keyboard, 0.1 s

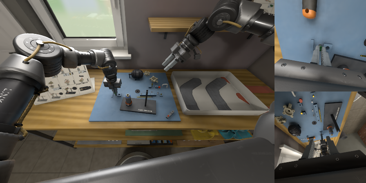R 161 303 446, -56 83 -3, 5 0 -100, 38. L -166 530 447, -1 100 0, 100 1 -10, 7. Base. Head -9 50. Camera 1401, 0 76 65, 100 0 0

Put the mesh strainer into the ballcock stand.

L> r11 s1 x1
